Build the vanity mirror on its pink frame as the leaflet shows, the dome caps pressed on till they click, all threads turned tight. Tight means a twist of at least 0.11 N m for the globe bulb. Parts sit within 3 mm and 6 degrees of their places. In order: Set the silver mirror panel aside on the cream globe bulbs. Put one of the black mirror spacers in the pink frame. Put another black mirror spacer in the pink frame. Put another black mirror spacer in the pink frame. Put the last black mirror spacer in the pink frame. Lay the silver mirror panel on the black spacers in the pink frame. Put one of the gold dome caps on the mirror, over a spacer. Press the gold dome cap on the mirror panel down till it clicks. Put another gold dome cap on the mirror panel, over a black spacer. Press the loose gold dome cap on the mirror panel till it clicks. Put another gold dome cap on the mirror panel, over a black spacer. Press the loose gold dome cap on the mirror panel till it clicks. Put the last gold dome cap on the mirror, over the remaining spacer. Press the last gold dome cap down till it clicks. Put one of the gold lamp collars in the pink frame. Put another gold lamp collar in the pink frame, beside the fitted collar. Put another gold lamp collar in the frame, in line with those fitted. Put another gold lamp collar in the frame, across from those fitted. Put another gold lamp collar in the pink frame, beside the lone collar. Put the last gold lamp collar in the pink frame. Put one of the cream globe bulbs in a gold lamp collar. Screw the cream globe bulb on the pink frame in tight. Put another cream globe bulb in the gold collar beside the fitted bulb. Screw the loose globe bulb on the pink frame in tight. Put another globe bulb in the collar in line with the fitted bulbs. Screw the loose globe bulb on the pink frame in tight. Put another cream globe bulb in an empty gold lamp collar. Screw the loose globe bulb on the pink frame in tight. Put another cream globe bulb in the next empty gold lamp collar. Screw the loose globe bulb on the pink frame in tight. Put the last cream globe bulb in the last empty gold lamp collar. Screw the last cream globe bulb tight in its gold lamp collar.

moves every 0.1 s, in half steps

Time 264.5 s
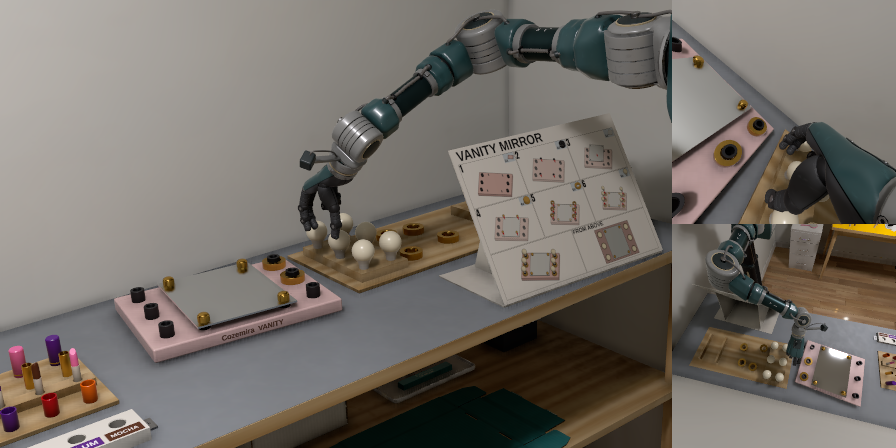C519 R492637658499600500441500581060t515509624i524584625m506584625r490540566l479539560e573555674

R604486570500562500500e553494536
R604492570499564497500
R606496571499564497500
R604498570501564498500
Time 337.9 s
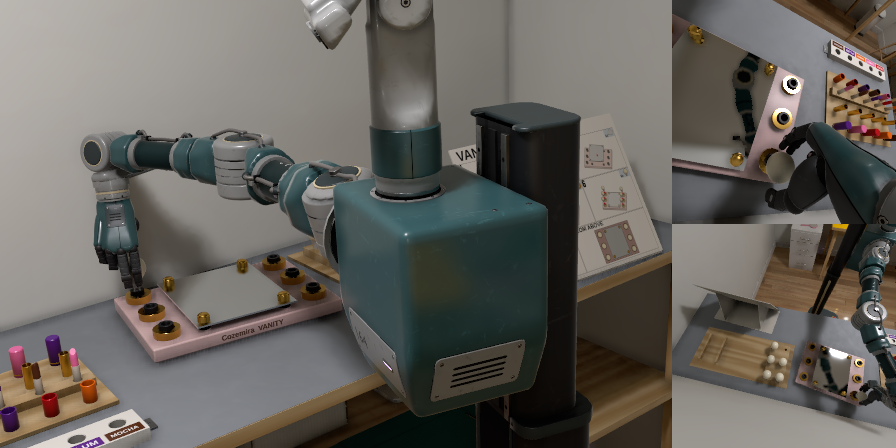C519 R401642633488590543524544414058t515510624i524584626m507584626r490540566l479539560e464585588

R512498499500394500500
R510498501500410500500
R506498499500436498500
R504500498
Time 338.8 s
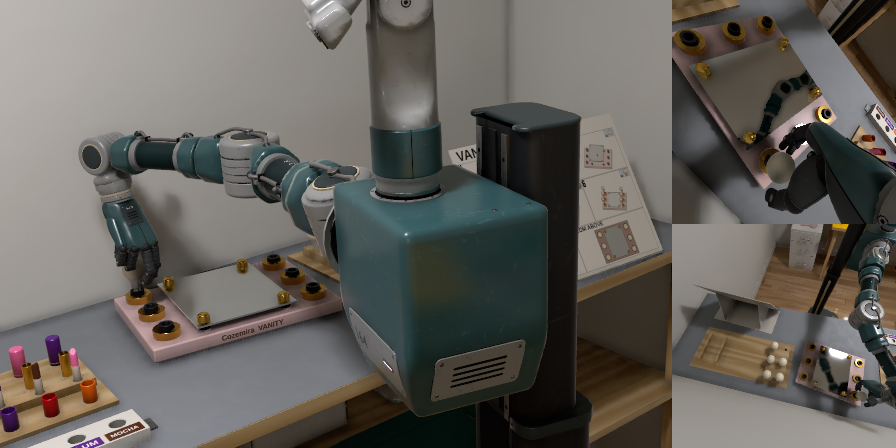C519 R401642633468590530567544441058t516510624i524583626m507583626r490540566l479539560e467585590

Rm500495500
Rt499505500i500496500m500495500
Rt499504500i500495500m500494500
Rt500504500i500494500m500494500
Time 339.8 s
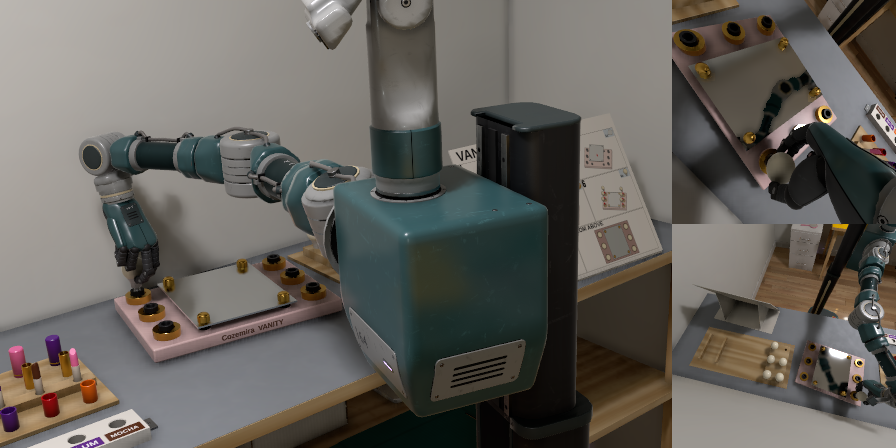C519 R401642633468590530567544440037t515520624i524572625m506572625r490540565l478539559e467585590

R504496498500504500500t501514497i499492498m500492497l501501497
R502496496500522500500m500492498r500500497l501501497
R503496494500546500500i499491499r500500497
R499496494500580500500m500491498l500500498
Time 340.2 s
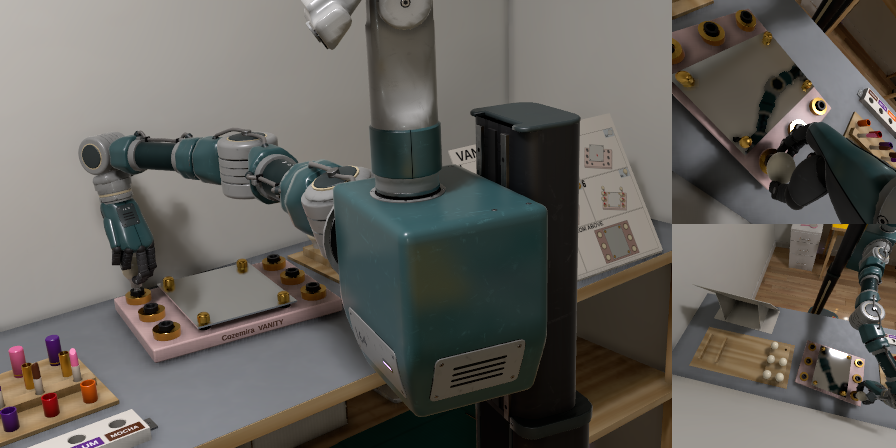C519 R401642633473590534558544431036t514521624i524572625m506572625r490540562l479540555e466585589

R497496494500606500500t502513497i499491498r500500497l500500498
R495498493502620502500t503515497i498490498m500490497l500500498
R494498495502624502500t502515497r500501497l500501498
R496496498500624502500l500501498
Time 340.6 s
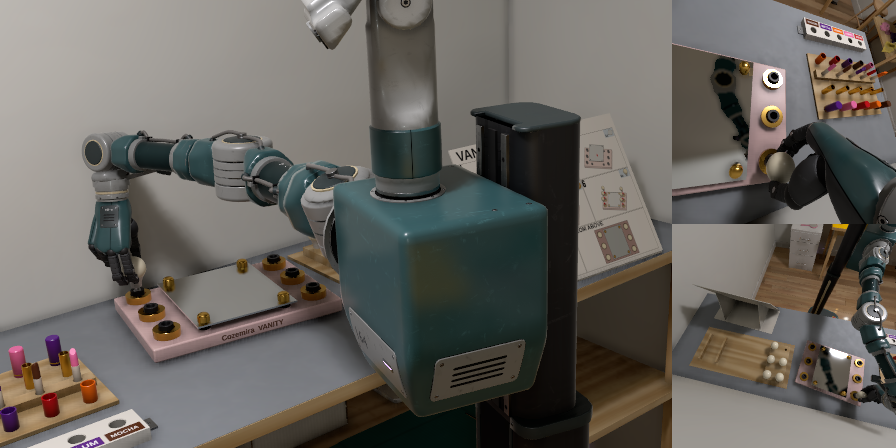C519 R400642633510590543482544412036t516521624i524572626m507572625r490540558l479541553e463586588

R496496500500624500500t501516496
R496496502500624500500r499501499l500501499
R498496504502624500500
R500496504502624502500t501518496i499489497r500501499l500501499
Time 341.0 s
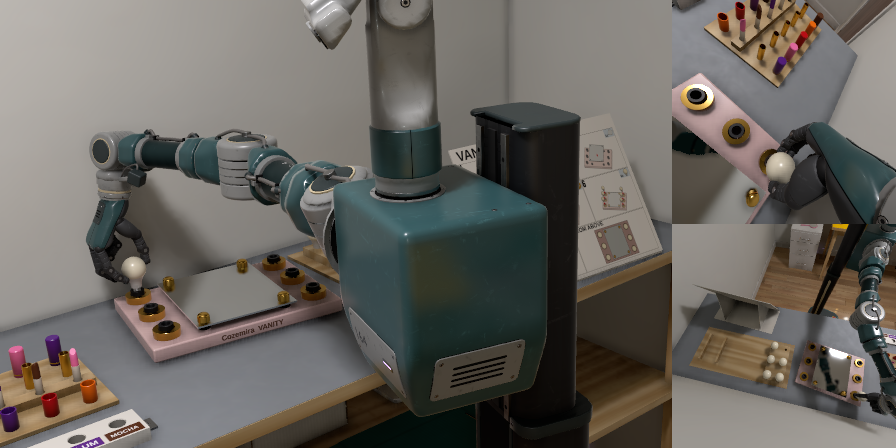C519 R400643633539589521421545457036t516521624i524572626m507571625r490541557l478542551e465586589

R501496506502624502500r500501499
R501496506500624500500m499490497
R503496506500624500500r500501499
R506496505502624500500
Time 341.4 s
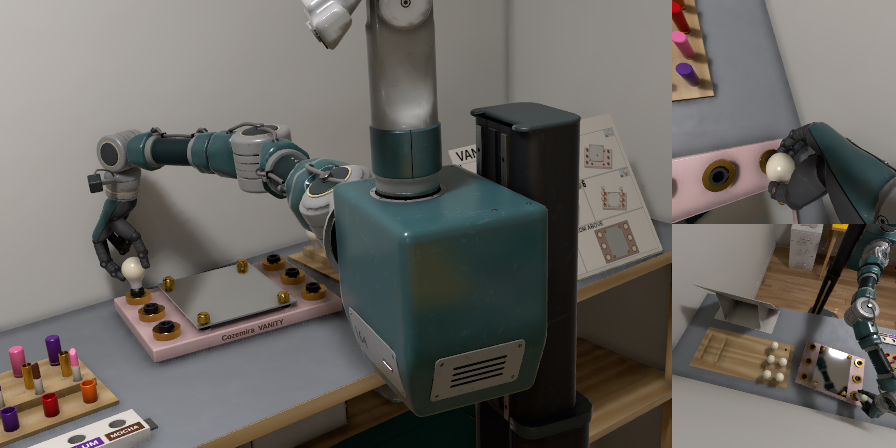C519 R400643633541590485416544532035t516520624i524571625m506571625r490542556l478542551e471583592

R508496505502624500500
R510496505500624500500
R510496503500624502500
R512496501502624500500t501519495m500491497
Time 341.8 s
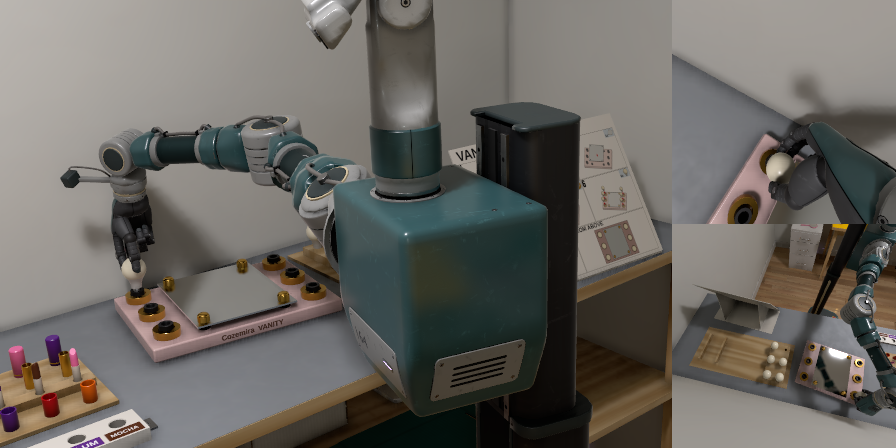C519 R401643633515590459469543585035t515521624i524571625m506571625r490543556l478542551e476581594

R512496499500624500500
R512496497500624500500
R511496495500622500500
R511496495500608500500
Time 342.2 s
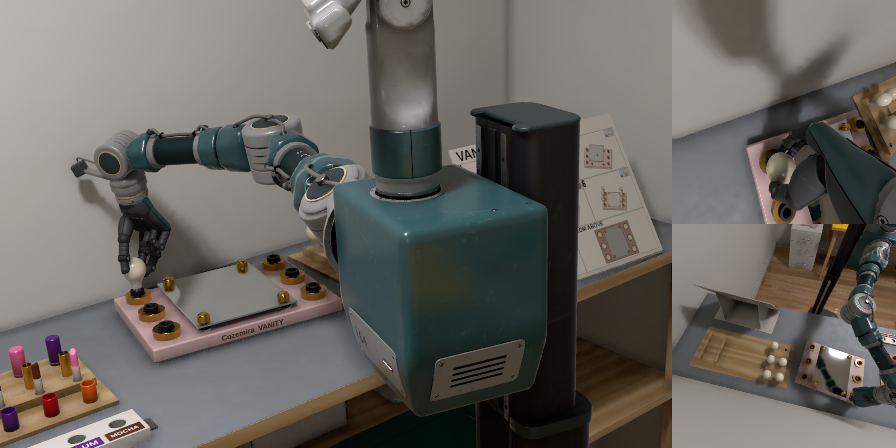C519 R401643633479590462543543579035t515521624i524572625m506571625r490543556l478542551e476580594

R509496495500588500500e480518494
R506496497500552500500e484516497
hold
hold
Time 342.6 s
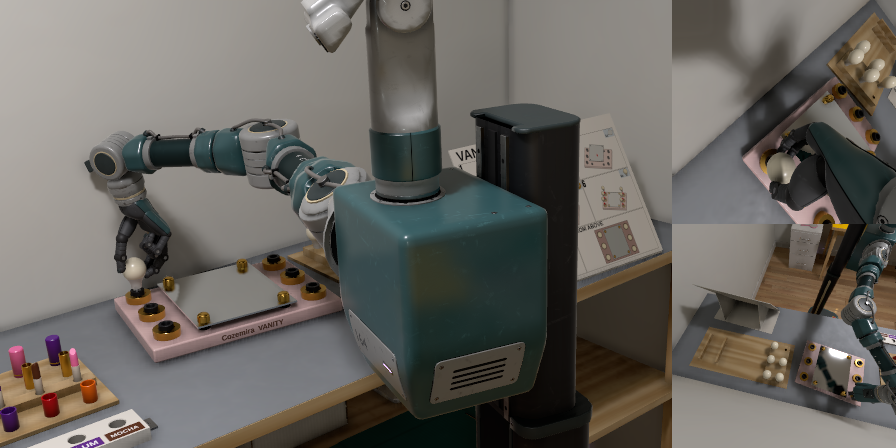C519 R401643633469590471566543562035t514521624i524572625m506571625r490543556l478542551e475582593

R504496498500500500500
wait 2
Rt501510498i499495499m500495498
Rt500501500i500499500m500499500
R504496498500498500500t500499500i500501500m500501500
R504496498500494500500t500499500i500502500m500502500
R502496498500482500500t500498500i500502500m500502500
R500498500500466500500t500498500i500503500m500503500
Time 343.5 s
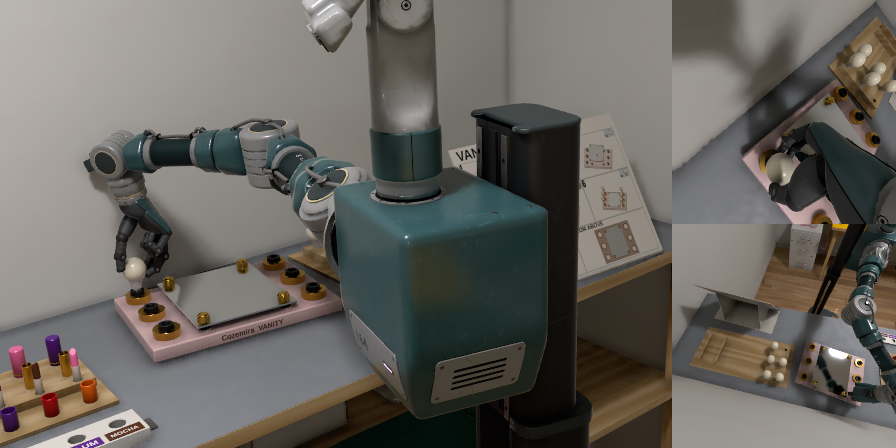C519 R401643633471590469562543566040t514518624i524574625m506574626r490543556l478542551e475582593

R498500502500432500500t500492500i500508500m500509500r500500503l500498503
R496500502500400502500t501492500i500508500m500509500r500499503l500499503
R496498500500382502500t501494500r500498507l501498506
R494496497500380500500r500499504l500499503
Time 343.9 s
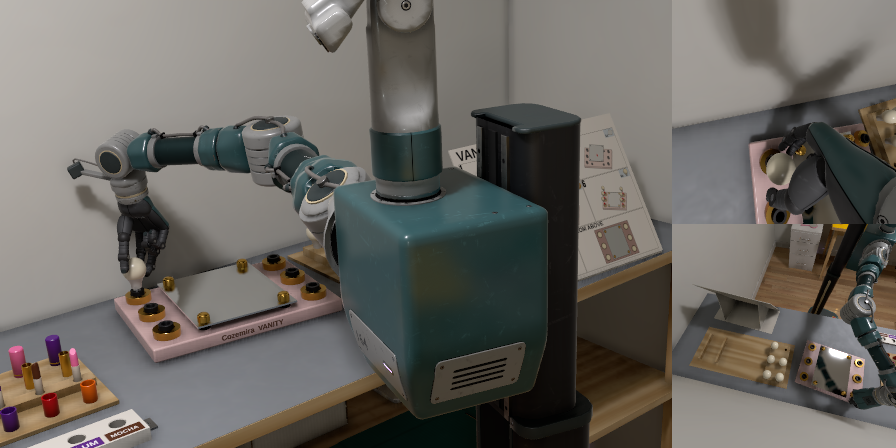C519 R401643633494590457513543589056t515511624i524582625m506583626r490541559l478541554e477581594

R494498497502380500500r500500504
R493500493500378500500r500500502l500500502
R497498494500378500500
R495498491500380502500r500500502
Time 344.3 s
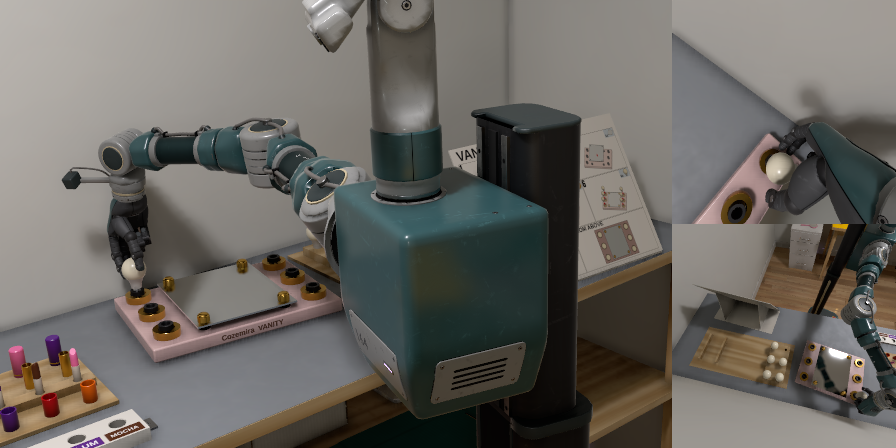C519 R400643633525590464450544575058t515510624i524583625m506583626r490541563l478540557e475582593

R497498490500380502500l501500501
R499498488500378500500r500500502
R503498488502378500500r500499501l500500501
R505498488500378500500l500499501
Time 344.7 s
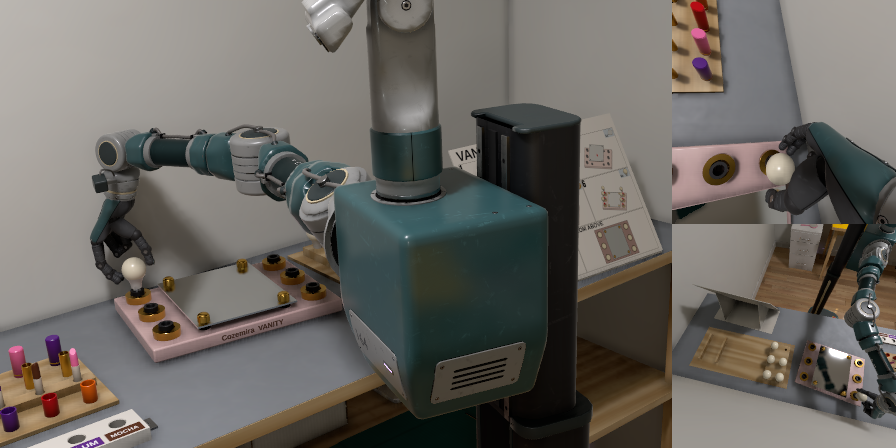C519 R400643633544590499410544503058t515510624i524583625m506583626r490541566l479540559e470585591

R507498489500378500500
R507498489500382500500
R509498491500396500500
R509498493500416500500
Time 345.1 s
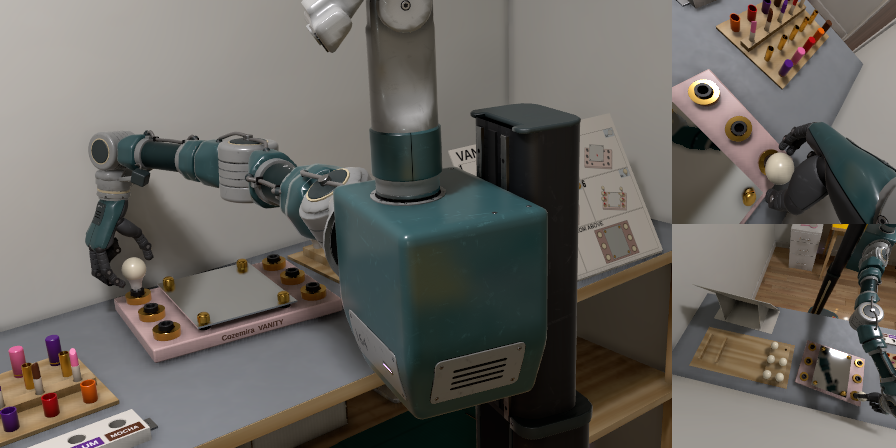C519 R400642633532590531436545438058t515510624i524583625m506583626r490540566l479539559e465587589

R509500495500450500500
R507498495
R506498497500496500500
hold
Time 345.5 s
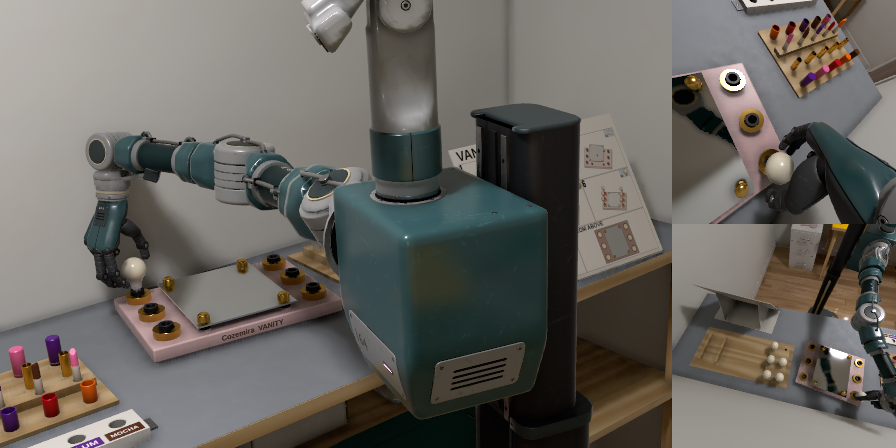C519 R400643633525590537451545425058t515510624i524583625m506583626r490540566l479539559e464588588

hold
hold
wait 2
R509498495
hold
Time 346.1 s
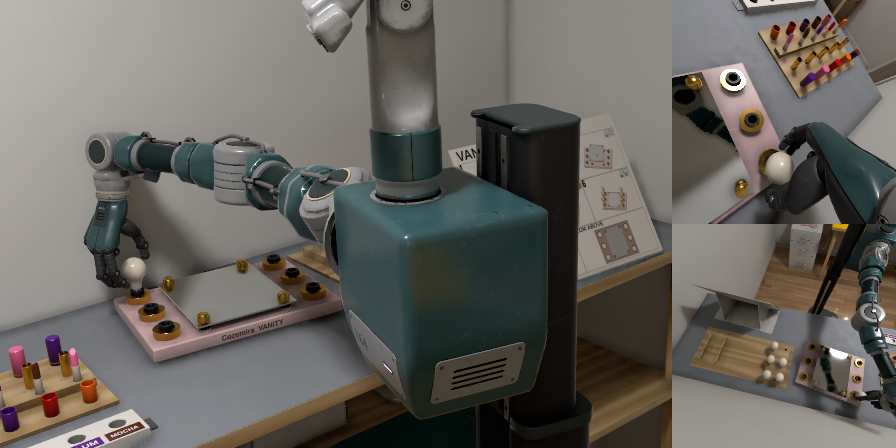C519 R400643633524589537451545425058t515510624i524583625m506583626r490540566l479539559e464588588

hold
hold
Rt500504500i500497500m500497500
Rt500506500i500495500m500495500
Rm500495500
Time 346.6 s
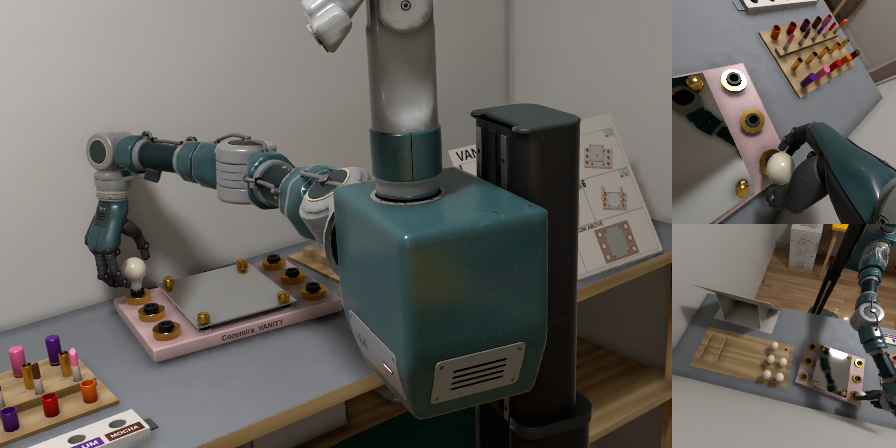C519 R400643633524589537451545425055t515512624i524581625m506582626r490540566l479539559e464588589

Rt500505500i500495500m500494500
Rt500504500i500495500m500494500
Rt500504500i500495500m500494500
Rt500503500i500495500m500494500
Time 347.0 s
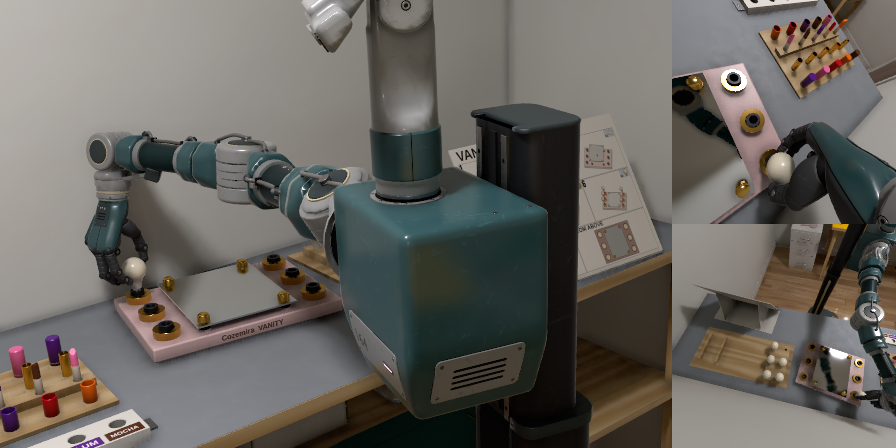C519 R400643633524589537451545425042t515518624i524575625m506575626r490540566l479539559e464588589

Rt500504500i500495500m500499499
Rt500499500i500499500m500498499
Rt500507499i499497499m500495498
Rt501515497i499493498m500491497r500500497l501500498
Rt502521496i498490498m500489497
R504498496500504500500r500500497l501501497
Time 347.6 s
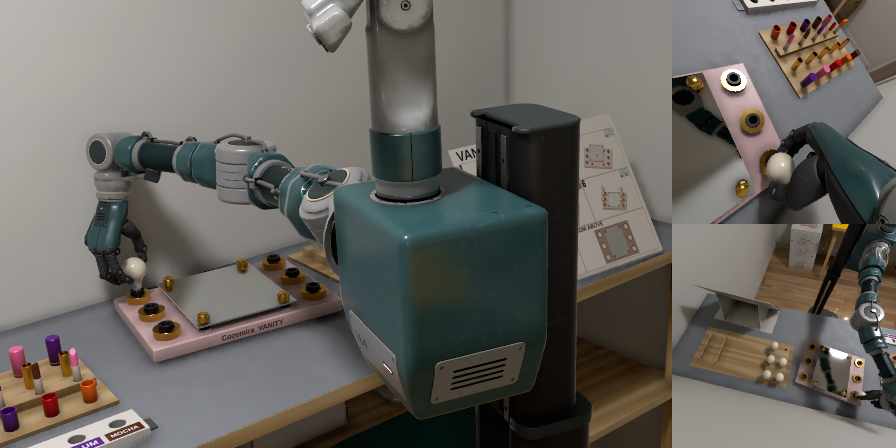C519 R400643632525589537451545425037t515520624i524572625m506572625r490540564l479539558e464588589

R502498498500522502500i499490498m500489497r500500497l501500497
R500500498500548502500m500488497
R500500502500580500500r500500497l500500498
R500500504500604500500
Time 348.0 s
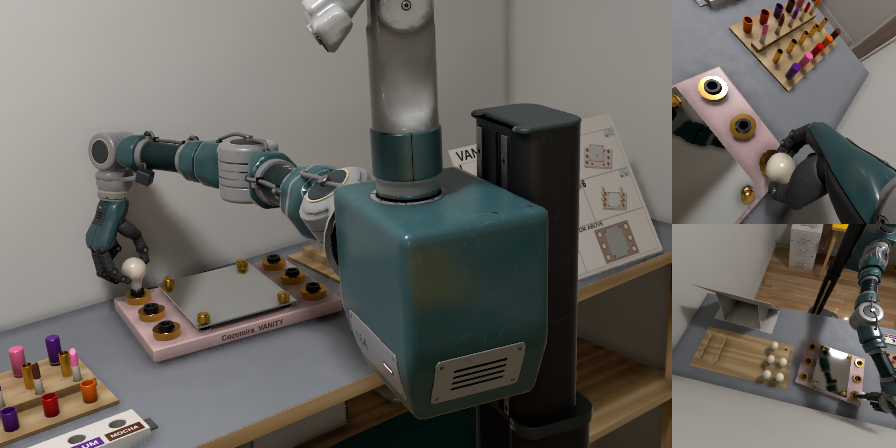C519 R400643633534590528431544443037t515520624i524571625m506572626r491540561l479539555e465587589

R501500506502618500500r500500497l500500498
R503498506502622500500
R503498506500622502500t501520495m499490497r499501498l500501498
R505500507500622502500
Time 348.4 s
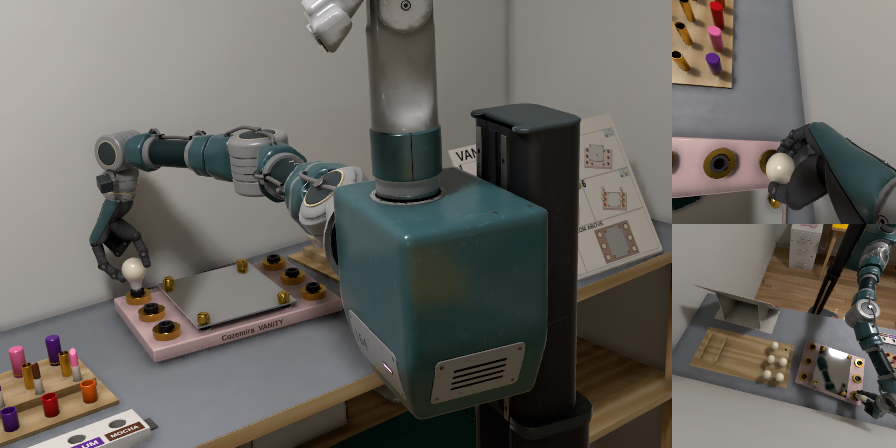C519 R400643633544590494411544513036t515520624i524571625m506572626r491540558l479539553e471584592

R508500505502622500500
R510500505502622500500r500501499l500501499
R512500503500622500500e514498505
R512500501500622500500e508502505
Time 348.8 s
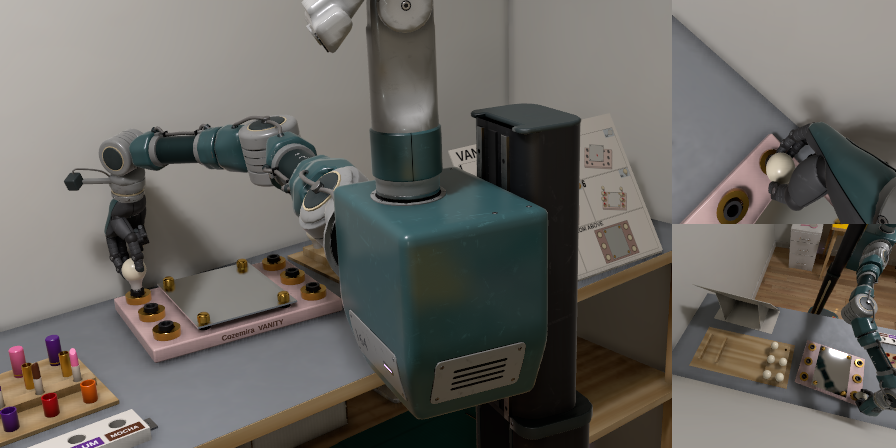C519 R401643633524590464451543576036t515520624i524571625m506572626r490541557l478541551e476581594

R512500499500624500500r500502499l500501499e502506502
R512500497500622500500
R513500495500622500500
R511500495500620500500
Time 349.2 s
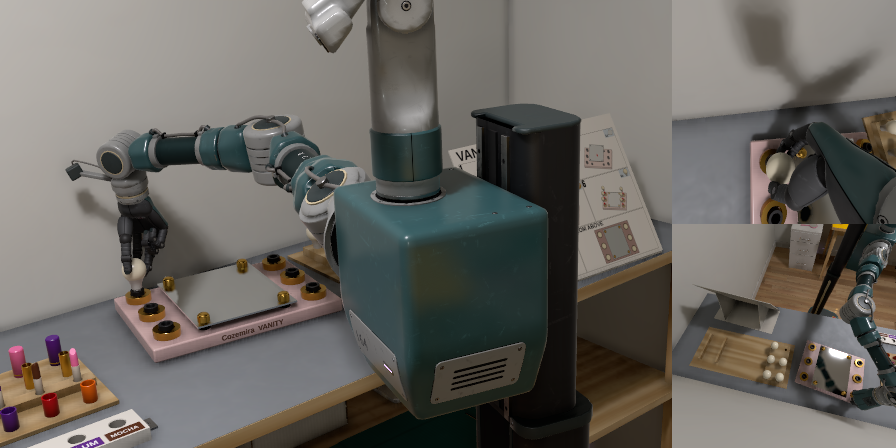C519 R401643633493590457515543589036t515520624i524571625m506572626r490543556l478542551e477581594

R511500493500606500500
R509500493500584500500
R507498495500550498500
hold
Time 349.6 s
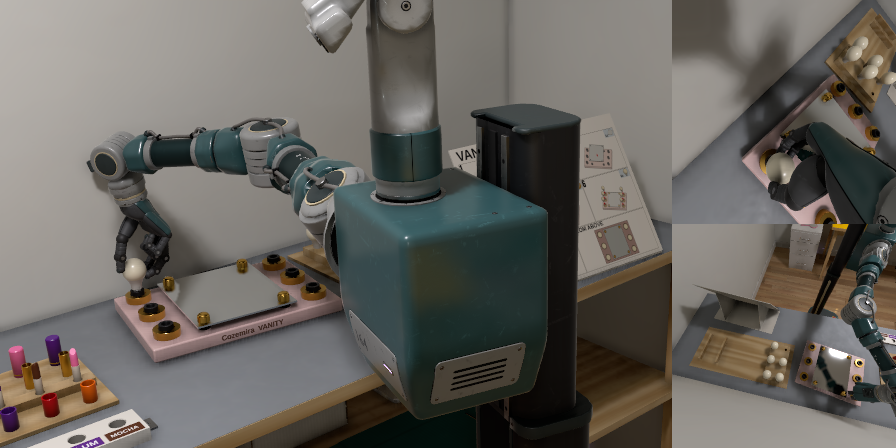C519 R401643633467590473569543559036t515520624i524571625m506572626r490543556l478542551e475582593

R504498498500504500500
hold
hold
Rt500510498i499495499m500495498
R502498498500498500500t500501500i500500501m500499500
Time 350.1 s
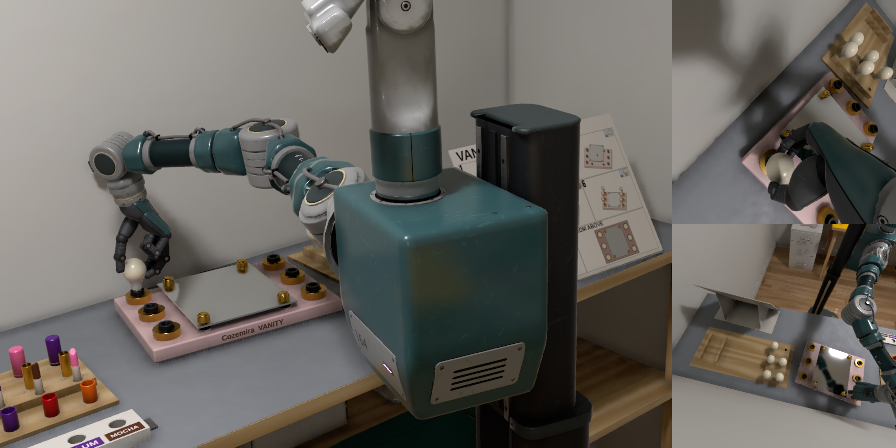C519 R401643633467590473570543557037t515519624i524571625m506572626r490543556l478542551e475582593

Rt500499500i500501500m500501500
R502498498500494500500t500499500i500502500m500502500
R502500498500482500500t500499500i500502500m500502500
R500500500500464500500t500498500i500503500m500503500
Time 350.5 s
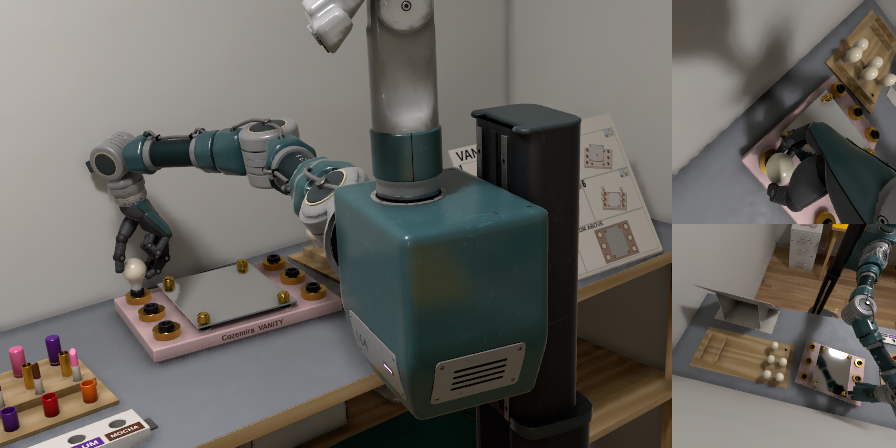C519 R401643633468591472567543561041t516517624i524573626m506574626r490543556l478542551e475582593

R500498502500430500500t500492500i500509500m500509500r500499504l500499503
R496498502500400502500t500492500i500509500m500509500
R496498502500384500500t500495500r500498507l501498506
R494498499500380500500l500499503
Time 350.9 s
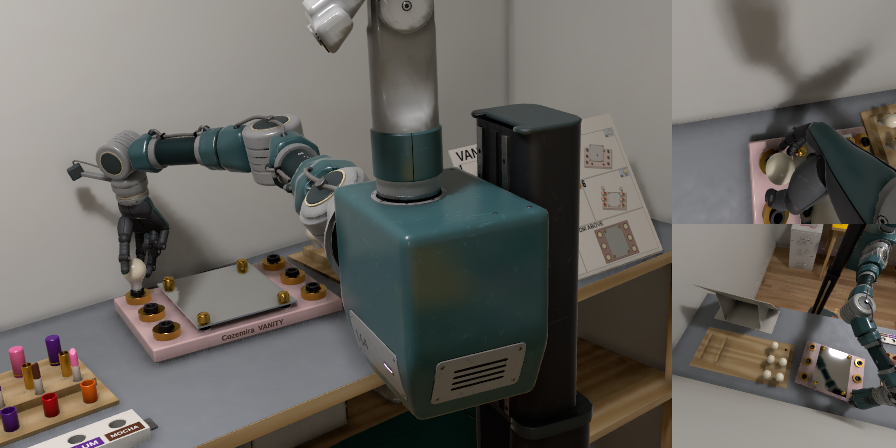C519 R401643633496590457511543590058t515510624i524582626m506583626r490541562l478540555e476581594

R492498497500378500500i499501500r500501503l501498503
R493498493500378502500r500500502l501499503
R495498491500378502500r500500502
R497498492500378500500
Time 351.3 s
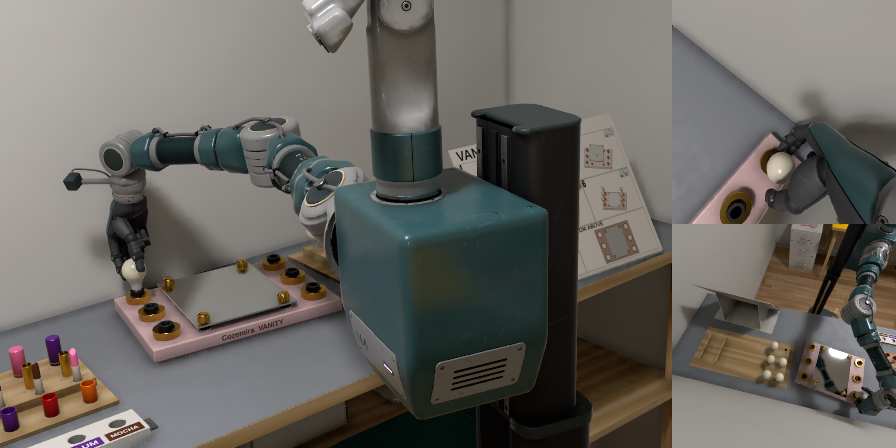C519 R401643633530590468440544567058t515510624i523583626m506583626r490541565l479539559e475581593

R497498492500378500500r500499501l500500501
R499498490500378500500r500499501
R501498488500378502500
R503498488500378502500
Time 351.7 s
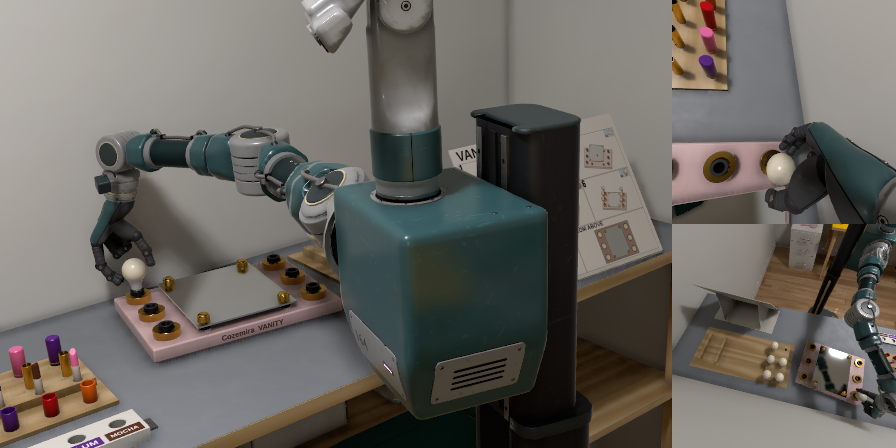C519 R400643633544590501410544499058t515510624i523583626m506583626r490540566l479539559e471585592

R507498489502378500500
R509498489502378500500
R511498489500378500500
R511498491500382500500e467510485
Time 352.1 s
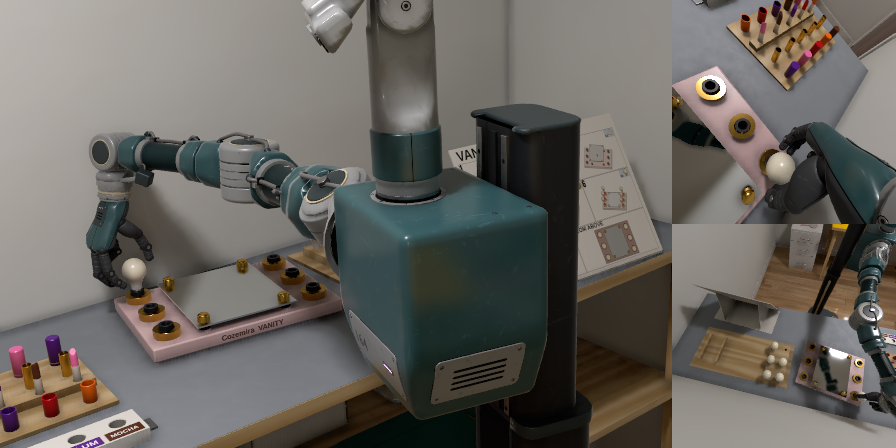C519 R400643633529590534441544432058t515510624i523583626m506583626r490540566l479539559e466587589

R511500491500396500500e475504488
R511498495500416500500e483502492
R511500495500448500500e484506495
R506498497e488506495
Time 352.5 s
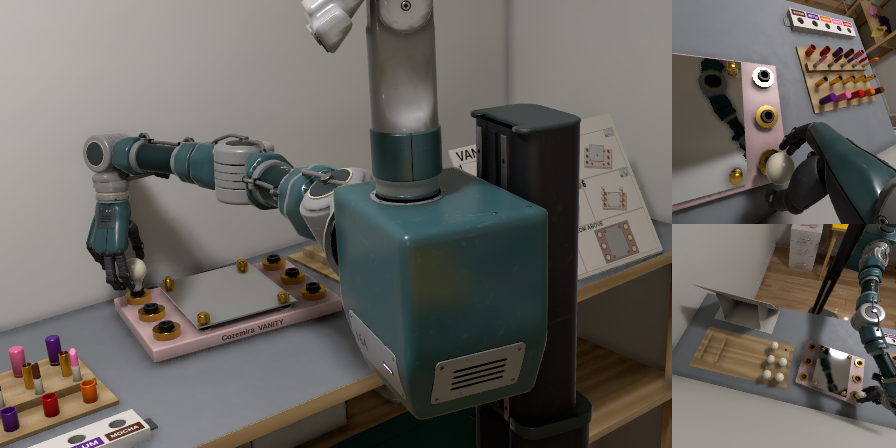C519 R400643632510590543480544413058t515510624i523583626m506583626r490540566l479539559e464587588

Re488504495
hold
hold
hold
Rt500506500i500496500m501495500
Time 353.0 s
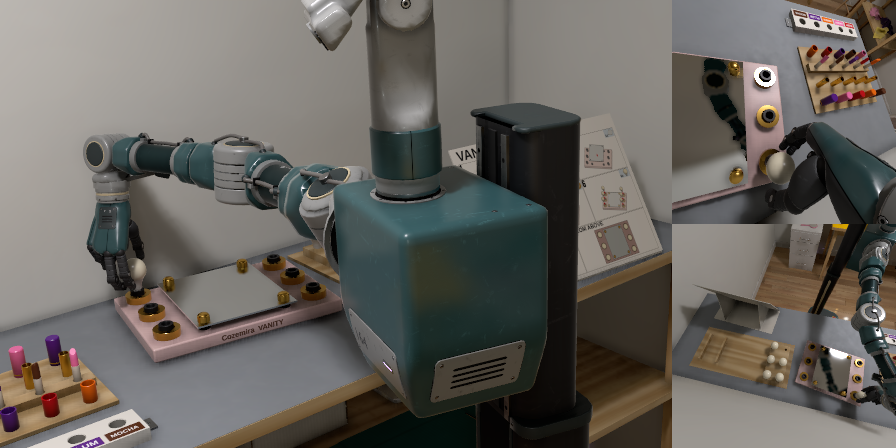C519 R400643633509590543482545412058t515510624i523583626m506583626r490540566l479539559e463588588

hold
Ri500496500m500494500
Rt499504500i500495500m500494500
Rt499504500i500495500m500494500
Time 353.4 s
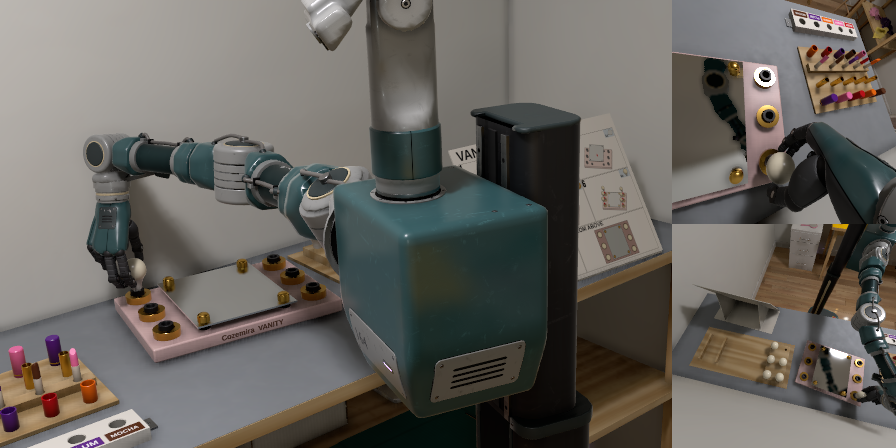C519 R400643633510590543482545412045t515516624i523577626m506575626r490540566l479539559e463588588

Ri500494500m500494500
Rt500504500i500494499m500494499
Rt500504500i500494499m500499499
Rt500499500i500499500m500498499
Rt501507499i500496500m500495499r500500499
Rt501514497i499493498m500491497r500500497l500500498
Ri499492498l501500497
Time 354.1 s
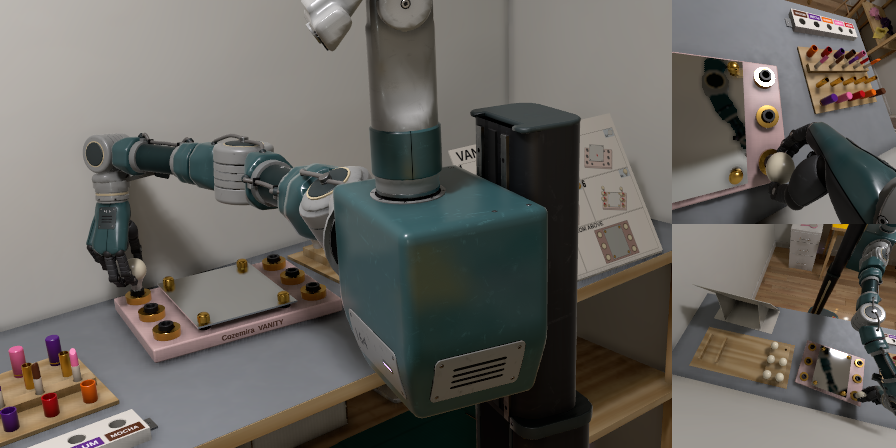C519 R400643632509590543482545412037t515520624i524572626m507572626r490540565l479539559e463588588

R504498496500512500500t501514497i499492498m499491497r500500497
R502496496500534500500r500500497l501501497
R500496498500562500500r500500497
R498496500500590500500m500491498r500500497l500500498
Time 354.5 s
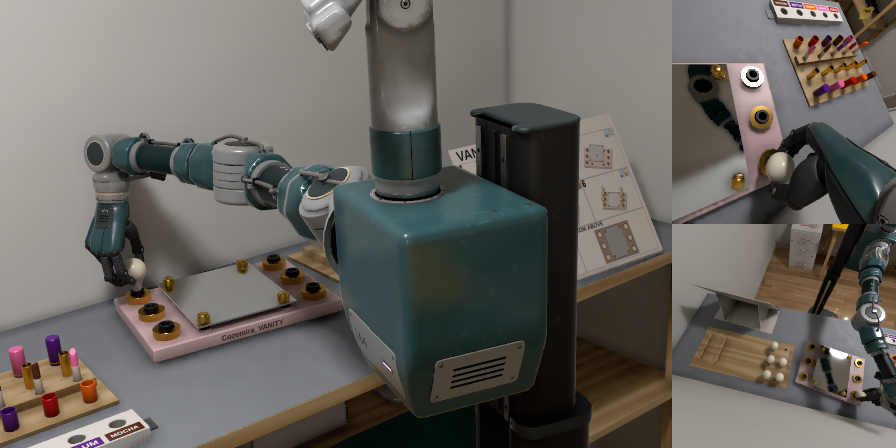C519 R400643633519590540463545418036t515521624i524572625m506572625r491540561l479540555e463588588

R500496500502610502500r500500497l500500498
R500496502502618502500
R502496504502618500500t501515497i499491498r499501498l500501498
R502498504500618500500t502516497i499490498m500490497
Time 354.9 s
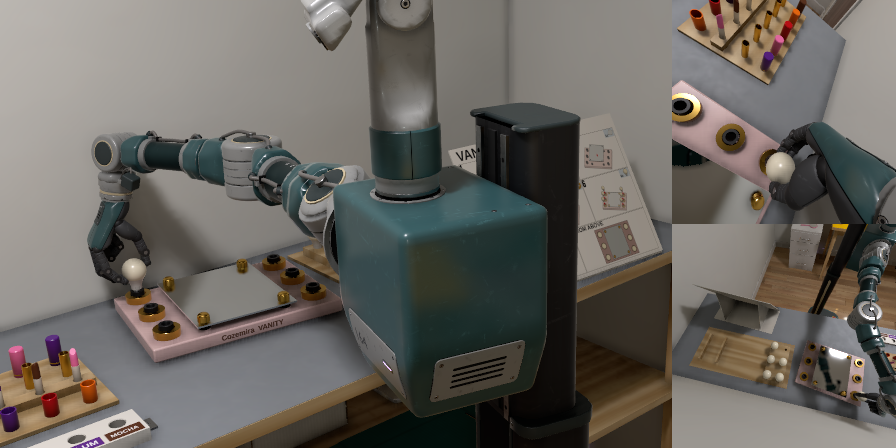C519 R400643633542590516416545469036t514521624i524571625m506572626r490540558l479540553e468586590

R504498504500618500500t502518496
R506496505500618502500m500490497r500501499l500501499
R508496505502618502500t503519496m500489497
R508496503502618500500r500501499l500501499e517494510
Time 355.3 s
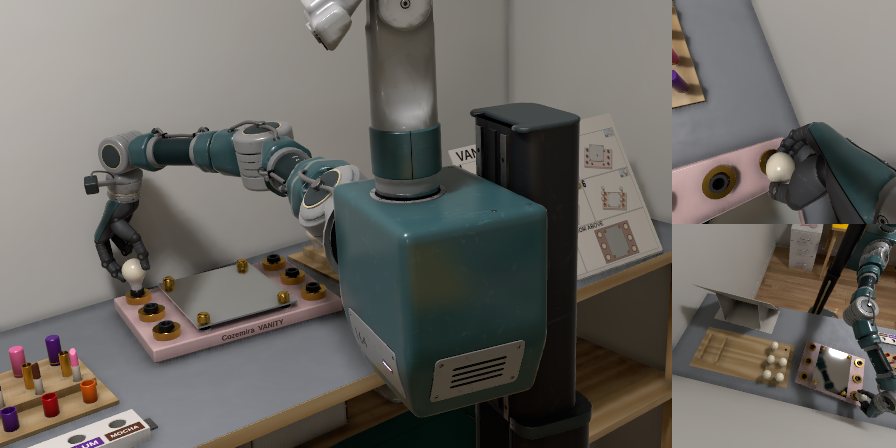C519 R400644633541590485416544532035t514521624i524571625m506571626r490541557l478541552e473582593

R510498503500618500500i498490498r500501499e510502505
R510498501500618500500i498489498e506504505
R510498499500618500500e502502502
R510498499500618500500
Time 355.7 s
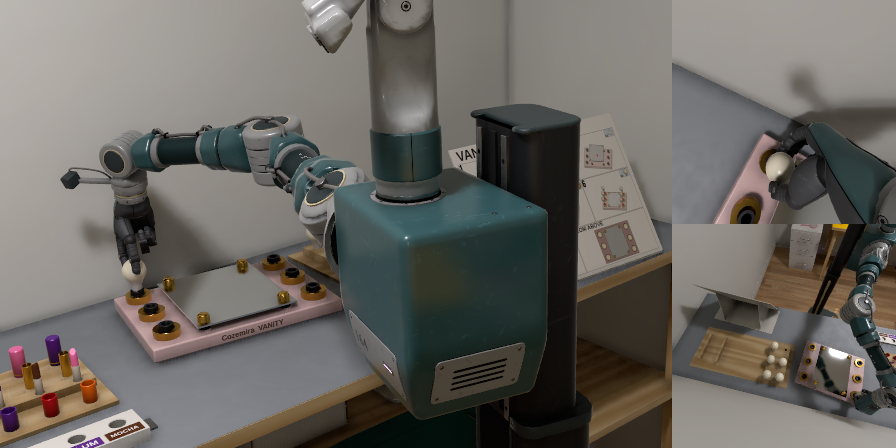C519 R401644633513590459475543587035t515521624i524571626m506571626r490542556l478541551e477581594

R510498497500618500500
R511498495500618500500
R509498495500610500500
R509498495500594500500
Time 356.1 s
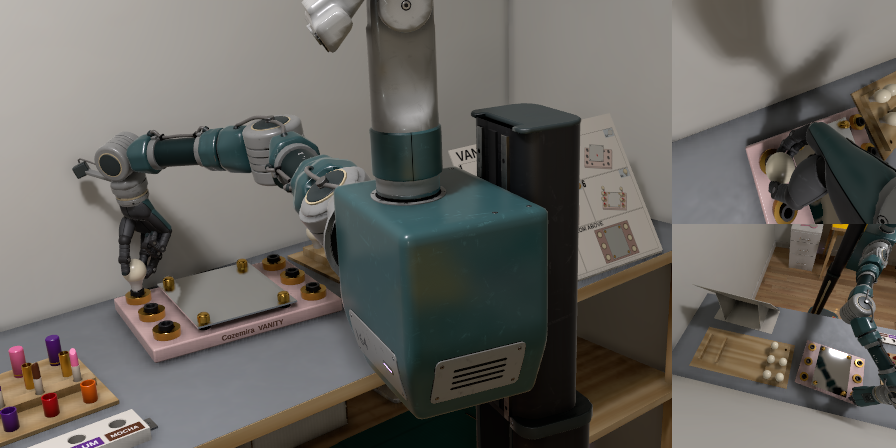C519 R401644633482590461537543582035t515521624i524571626m506571626r490542556l478541551e476581594

R507498495500566500500
R504498496500532500500
hold
hold
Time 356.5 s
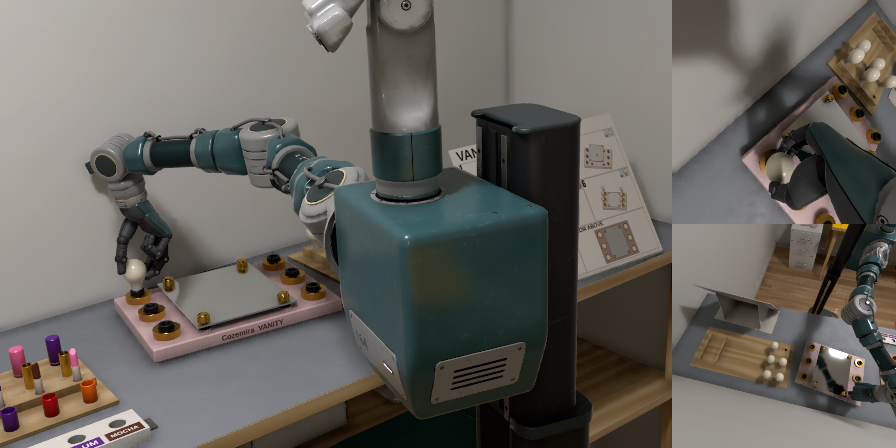C519 R401644633469591471566543562035t515521624i524571626m506571626r490542556l478541551e475582593

R502496498500500500500
hold
Rt501510498i499494499m500494498
Rt501500500i500499500m500499500
R502498498500498500500t500499500i500501500m500501500
Rt500499500i500502500m500502500
R502498498500490500500t500498500i500502500m500502500
